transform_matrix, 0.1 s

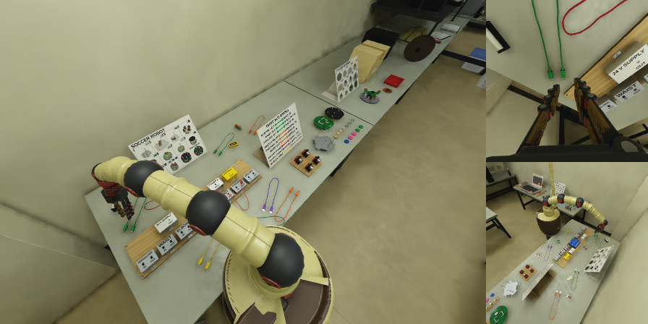R 728 318 137, -22 20 -95, -75 -67 3, 31. Base. Camera 37 145 1085, 43 -42 -80, -69 -72 1
matrix: 0.628 -0.745 -0.224 0.728 -0.717 -0.666 0.204 0.318 -0.301 0.032 -0.953 0.137; gripper: 0.031
base: 0.000 0.000 0.000

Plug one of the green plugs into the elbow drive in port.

matrix: 0.641 -0.728 -0.243 0.732 -0.681 -0.685 0.259 0.324 -0.356 -0.001 -0.935 0.084
